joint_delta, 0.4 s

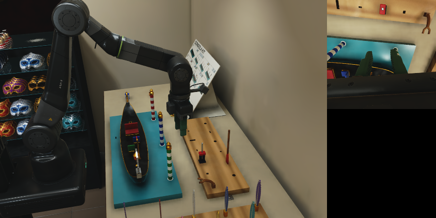R joints 4 31 81 0 69 -14, 547 -96 188, -1 1 -100, 18 -98 -1, 36. Torso joints 477. Base. Camera 353 -1007 805, 13 86 -50, 98 -18 -5

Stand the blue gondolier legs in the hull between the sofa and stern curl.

R489606379498513600500
